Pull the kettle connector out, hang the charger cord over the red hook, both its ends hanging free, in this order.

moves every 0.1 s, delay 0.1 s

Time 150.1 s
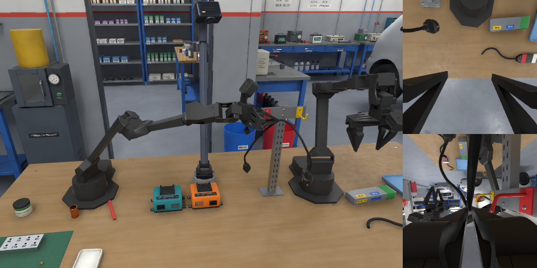C524 R560576459596517524476501597005 L622594433500600501600500503066

hold
hold
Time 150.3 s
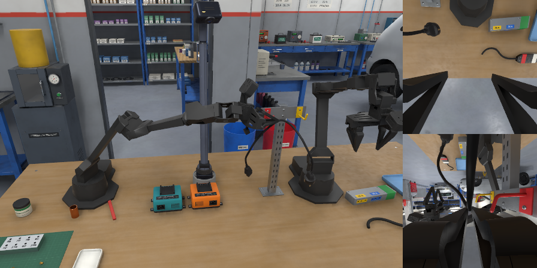C524 R560576459596517524476501597005 L622594433500600501600500503066

hold
hold
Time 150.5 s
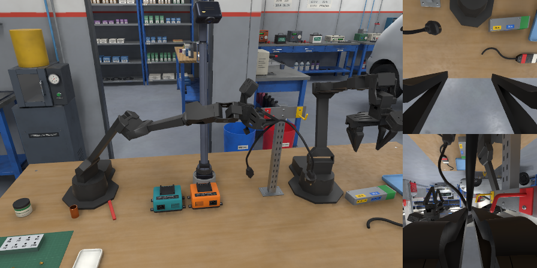C524 R560576459596517524476501597005 L622594433500600501600500503066

hold
hold
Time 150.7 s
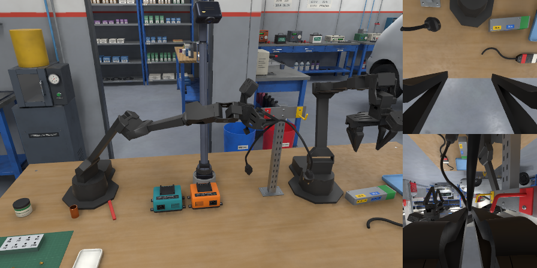C524 R560576459596517524476501597005 L622594433500600501600500503066

hold
hold
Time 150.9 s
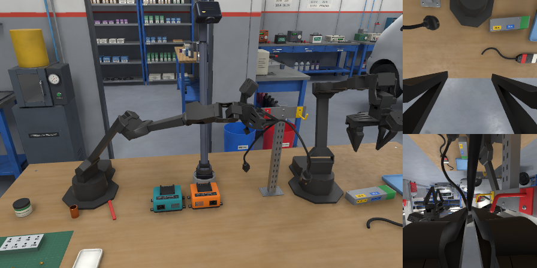C524 R560576459596517524476501597005 L622594433500600501600500503066

hold
hold
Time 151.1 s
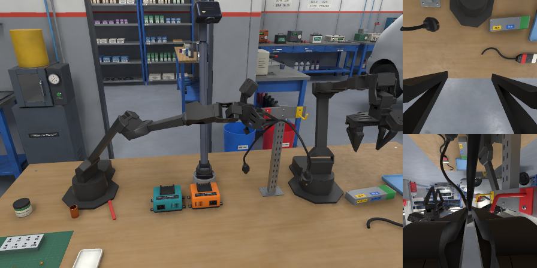C524 R560576459596517524476501597005 L622594433500600501600500503066

hold
hold
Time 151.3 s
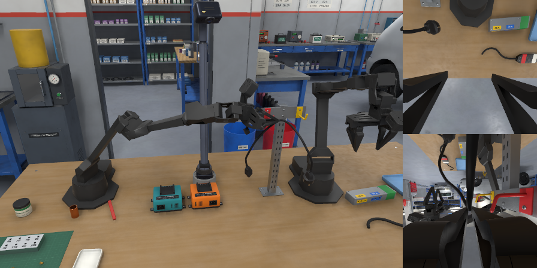C524 R560576459596517524476501597005 L622594433500600501600500503066

hold
hold
